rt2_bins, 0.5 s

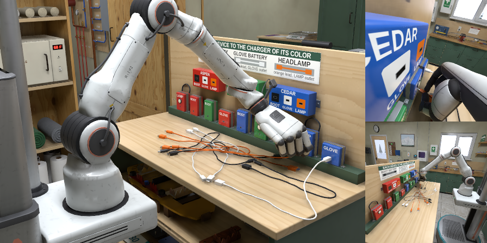R 716 -116 40, 39 -4 -92, -3 -100 3, 0, tips 26 52 154, 26 77 156, 9 64 89, -14 62 79, -31 60 72. Base. Camera -333 -960 570, 55 78 -30, 81 -58 -2

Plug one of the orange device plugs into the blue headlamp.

0 129 128 136 128 128 126 255 129 137 122 130 120 121 128 128 128 128 128 128 128 128 128 128 128 128
